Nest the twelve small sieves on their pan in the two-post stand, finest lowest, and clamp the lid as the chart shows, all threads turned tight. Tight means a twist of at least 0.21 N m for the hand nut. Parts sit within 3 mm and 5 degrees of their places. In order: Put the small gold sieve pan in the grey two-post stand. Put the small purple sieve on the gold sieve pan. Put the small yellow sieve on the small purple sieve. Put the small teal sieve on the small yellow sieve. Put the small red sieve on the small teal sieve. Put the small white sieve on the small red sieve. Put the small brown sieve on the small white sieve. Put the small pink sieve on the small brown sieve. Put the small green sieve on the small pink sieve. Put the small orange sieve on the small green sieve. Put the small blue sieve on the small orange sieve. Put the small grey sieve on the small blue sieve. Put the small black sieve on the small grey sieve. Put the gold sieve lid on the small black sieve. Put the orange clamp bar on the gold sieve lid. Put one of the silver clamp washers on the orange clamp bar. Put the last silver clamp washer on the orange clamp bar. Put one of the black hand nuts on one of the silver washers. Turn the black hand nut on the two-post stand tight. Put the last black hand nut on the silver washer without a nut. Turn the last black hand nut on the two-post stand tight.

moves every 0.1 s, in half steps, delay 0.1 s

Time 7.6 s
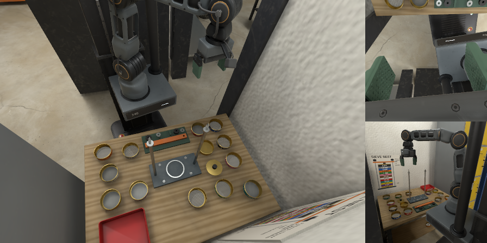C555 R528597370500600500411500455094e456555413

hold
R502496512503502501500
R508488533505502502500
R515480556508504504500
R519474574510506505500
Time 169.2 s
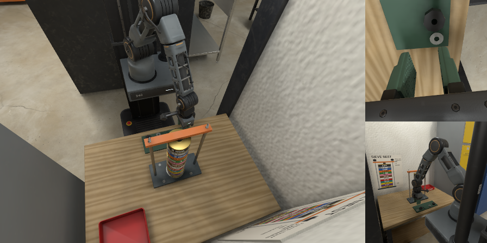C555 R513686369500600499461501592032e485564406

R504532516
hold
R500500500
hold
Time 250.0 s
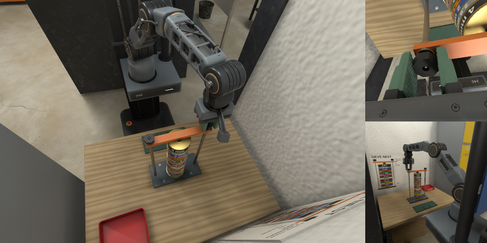C555 R526615326501600501402501481029e483569398

R500500496501608502500
R500500496501610502500
R499500496501608504500
R499500496501608504500
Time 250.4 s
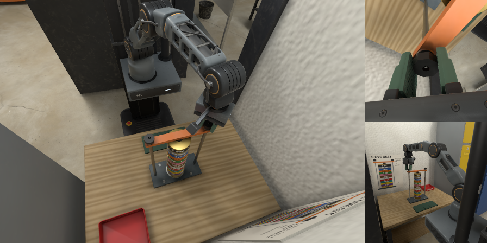C555 R527615326501600502417500556029e483570398

R499500496500608504500
R499500496501610504500
R499500496501608504500
R497500497501608504500
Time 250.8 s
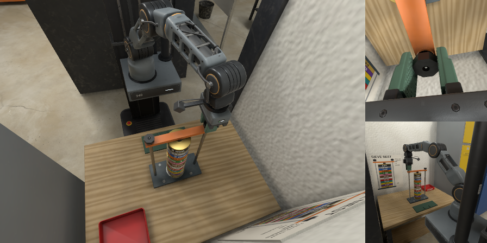C555 R527615326501600501482499598029e483570398

R497500499501608504500
R497500499501610504500
R497500499501586504500
R497500499501542502500
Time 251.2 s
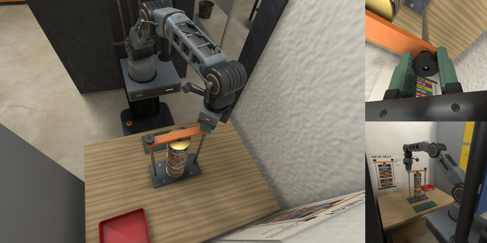C555 R527615326501600501556499583029e483570398

hold
hold
R497500499500500500514
R497500499500500500510
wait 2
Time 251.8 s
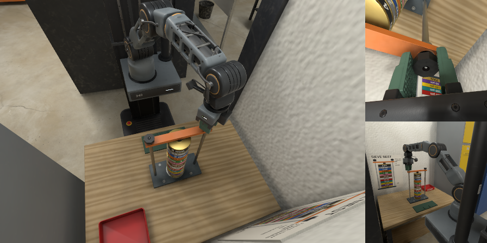C555 R527615326501600501564499577029e483570398

hold
hold
R500498500500492500500
R500498500500456500500
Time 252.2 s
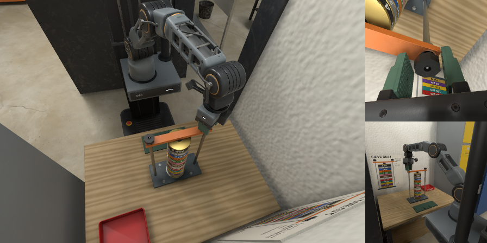C555 R526615325501600501564499577039e483570398

R500500500500418500500
R502500499499396498500
R500500500501392497500
R500500500501392497500
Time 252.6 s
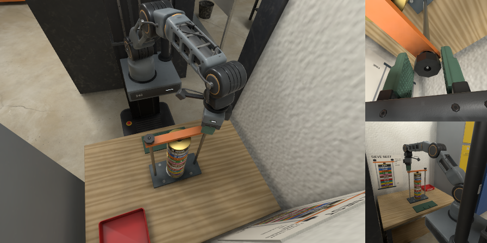C555 R526615325501600501510499599039e483570397

R500500500499390498500
R500500500499390498500
R500500500499392498500
R500500500499392498500
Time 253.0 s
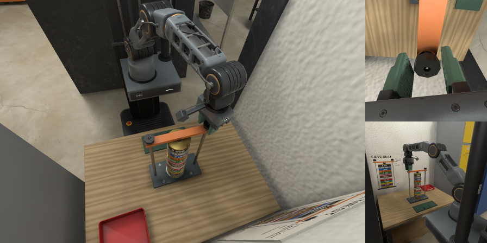C555 R526615325500600501437499577039e483570397

R500500500499392498500
R500500500499392498500
R500500500499392498500
R500500500499392498500
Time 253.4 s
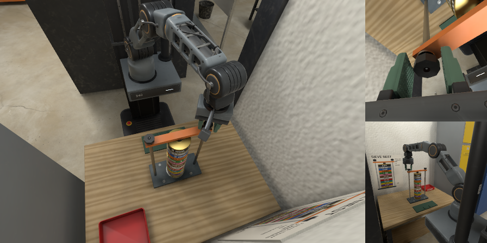C555 R527615325500600501401500510039e483570397

R500500500499390498500
R500500500499392498500
R500500500499394498500
R500498500499392498500
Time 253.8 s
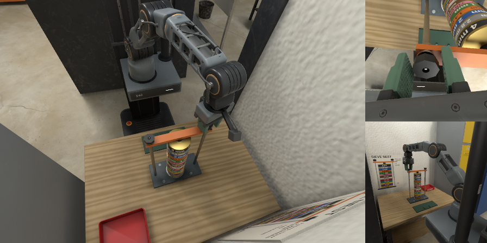C555 R527615325501600501422501437039e483570397

R500500500499392498500
R500500500499392498500
R498500501499392498500
R498500501499390498500
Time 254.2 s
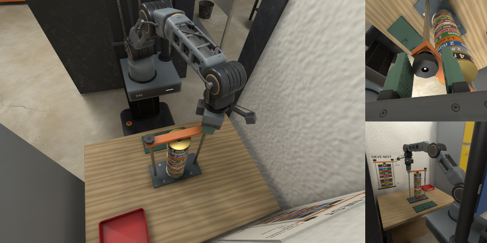C555 R527615325501600501490501401039e483570397

R500500500499392498500
R500500500499392498500
R500500500499392498500
R500500500499392498500
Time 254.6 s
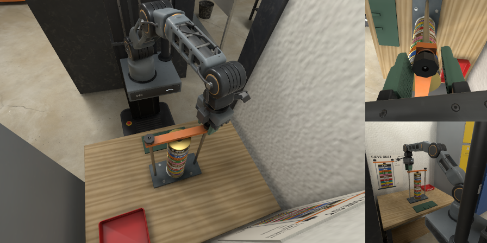C555 R526615325501600501563501423039e483570397

R500500500499392498500
R500500500499392498500
R500500500499398498500
R500500500499434498500
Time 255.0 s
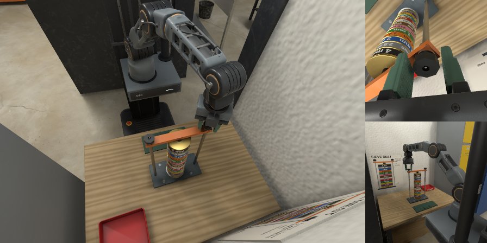C555 R526615325501600502599499489039e483570397

hold
hold
R500498500500500500461
hold
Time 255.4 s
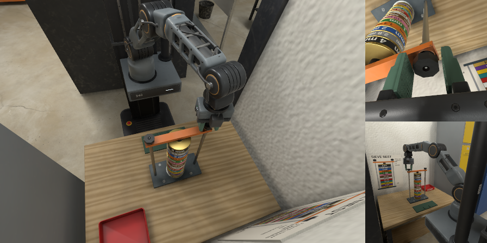C555 R526615325501600502600499509039e483570397

R500500500
hold
hold
hold
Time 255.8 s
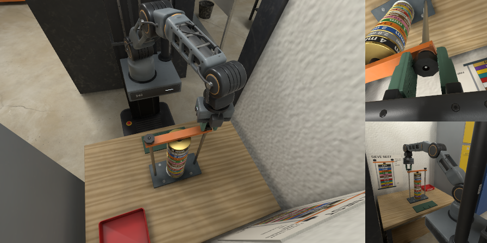C555 R526615326501600502600499509029e483570397

R500500500500508500500
R500500500501544502500
R500500500501584502500
R500500500501604502500
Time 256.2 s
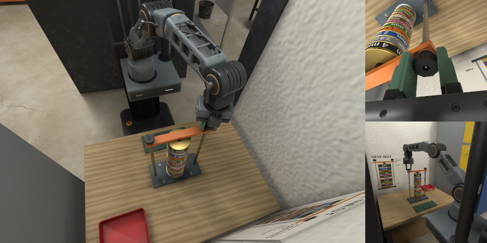C555 R526615326501600502599499488029e483570397

R500500500501608504500
R500500500501606504500
R500500500501608504500
R500500500501610504500
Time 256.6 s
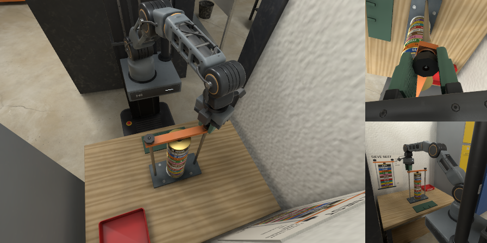C555 R526615326501600501563500422029e483569398

R502500499501608504500
R502500499503608503500
R501500497503608503500
R501500497503610503500
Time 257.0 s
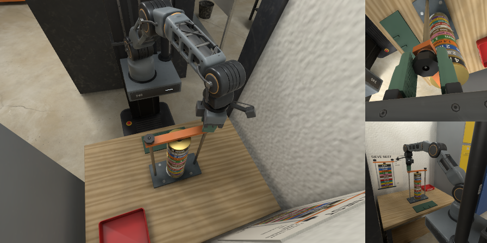C555 R526615326501600501489501401029e483569398

R501500497503610501500
R501500497501608502500
R501500497501608502500
R501500497501608502500
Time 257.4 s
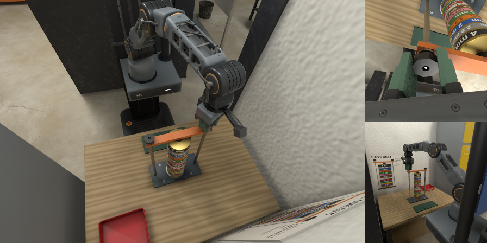C555 R526615326501600501422501438029e483569398

R501500497501608502500
R501500497501608502500
R500500496501608504500
R500500496501608504500
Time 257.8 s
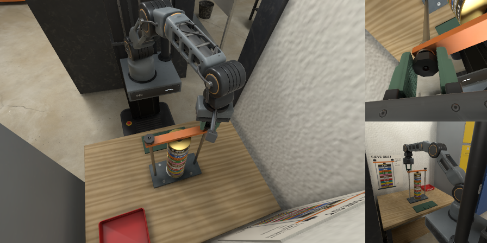C555 R526615326501600501401501511029e483569398

R499500496501608504500
R499500496499608503500
R499500496500608504500
R499500496501610504500
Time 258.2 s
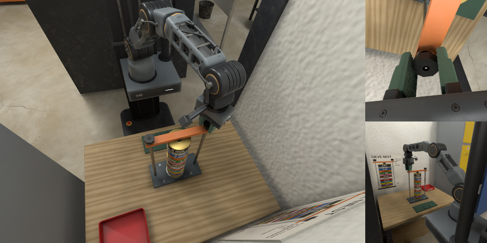C555 R527615326501600501437500578029e483570398

R499500498501610504500
R499500498501608504500
R499500498501608504500
R499500498501608504500
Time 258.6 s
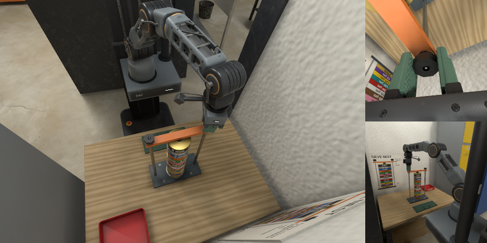C555 R527615326501600501511499599029e483570398

R499500498501602502500
R499500498501566502500
hold
hold
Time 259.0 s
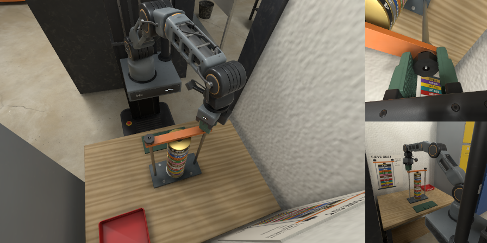C555 R527615326501600501564499577029e483570398

hold
R499500498501500502515
R499500498501500502510
hold
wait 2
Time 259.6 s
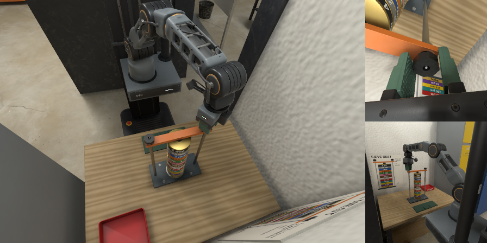C555 R527615325500600501564499576037e483570397

hold
R498500501501476497500
R500500500501434497500
R500500500499404498500
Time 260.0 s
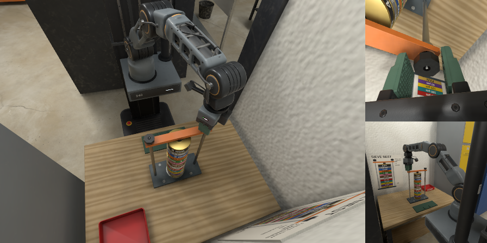C555 R526615325501600502554498584039e483570397

R500500500499392498500
R500500500499392498500
R500500500499392498500
R500500500499392498500
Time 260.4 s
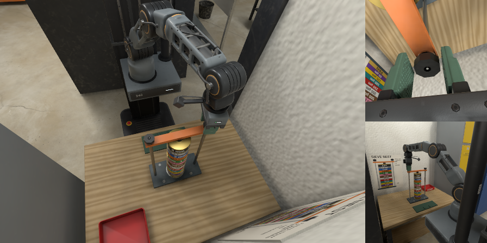C555 R526615325501600501481499598039e483570397

R500500500499392498500
R498500501499392498500
R500500500499392498500
R500498500499392498500
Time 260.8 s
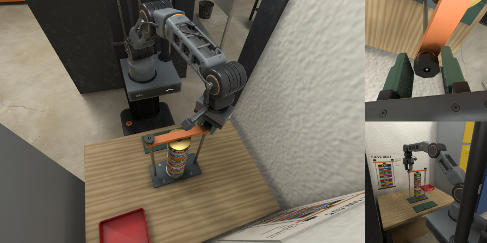C555 R526616325500600501417500556039e483570397

R500500500499390498500
R500500500499392498500
R500500500501392497500
R500500500501392497500
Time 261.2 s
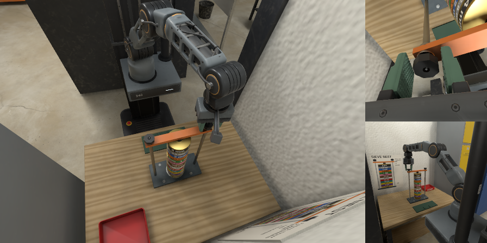C555 R527615325501600501402501481039e483570398

R500500500499392498500
R500500500499392498500
R500500500499390498500
R500500500499392498500
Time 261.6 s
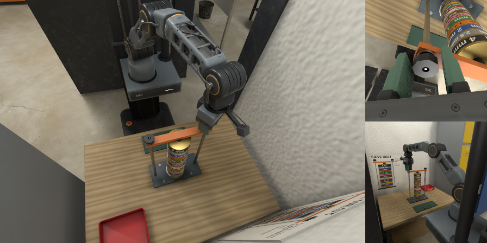C555 R527615325501600502444502417039e483570397

R498500501499392498500
R500500500499392498500
R500500500499392498500
R500500500499392498500
